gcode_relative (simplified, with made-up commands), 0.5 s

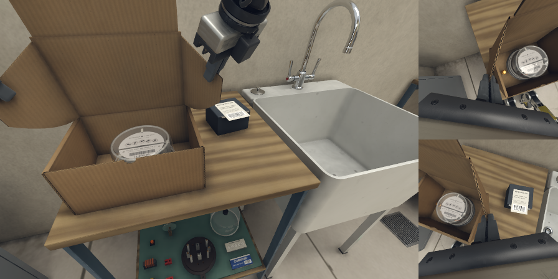R 501 -84 249, 51 23 -83, 57 -81 12, 2. L 472 276 249, 43 -9 -90, -43 -89 -12, 2. Base. Camera 125 -15 374, 78 -13 -61, -17 -99 0

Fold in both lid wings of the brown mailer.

T1 G91 G1 X-21.5 Y46.8 Z-10.0 A8.9 B-0.1 C-31.1 S0.0
T2 G91 G1 X-13.7 Y-49.7 Z-8.8 A-8.3 B0.1 C31.4 S0.0
